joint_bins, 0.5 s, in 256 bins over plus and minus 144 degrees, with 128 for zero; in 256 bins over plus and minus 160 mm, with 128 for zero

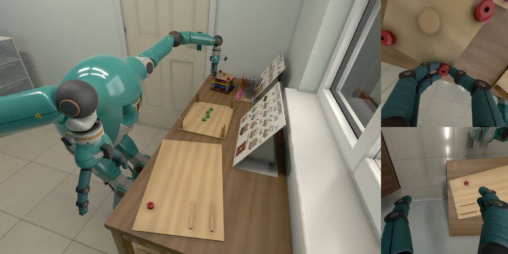R joints 116 122 -67 111 113 -104 -70, 365 -471 251, 0 0 -100, 0 100 0, 126, tips 0 -75 146, 12 74 147, -12 74 147. L joints 36 112 -30 55 -60 82 -105, 388 724 121, 1 0 -100, 30 -96 0, 14, tips 0 16 145, 12 -16 147, -12 -13 146. Torso joints 344. Base. Camera 666 -733 666, -24 78 -57, 95 31 3

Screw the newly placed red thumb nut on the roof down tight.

128 128 128 128 128 128 128 255 128 128 128 128 128 128 128 128 128 128 127 129 127 127 129 118 1 128 129 128 128 126 129 128 126 128 128 128 128 128
